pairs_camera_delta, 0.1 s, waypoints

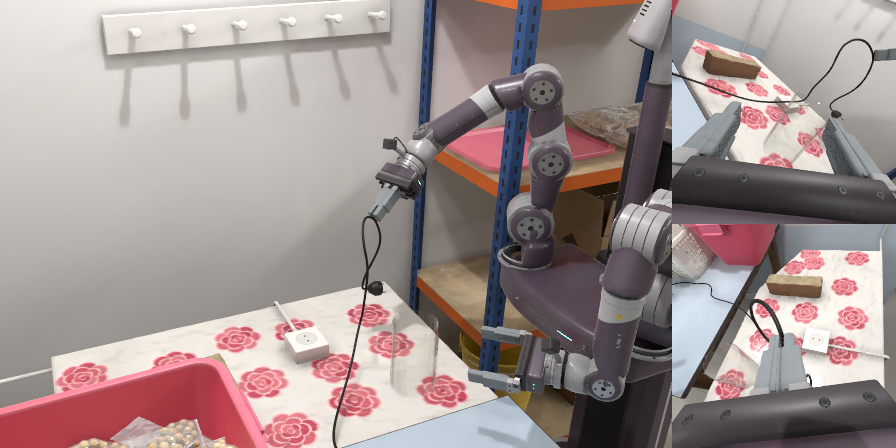R 91 -24 1538, -56 77 -29, -72 -29 63, 4. L 279 249 1317, -90 -12 41, 38 -67 64, 94. Camera 979, 0 -90 -43

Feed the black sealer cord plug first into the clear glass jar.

R: position x=+5 y=-35 z=-38 rotation rx=+0.4 ry=-1.2 rz=-1.4 grip=-3 | L: position x=+0 y=+0 z=+0
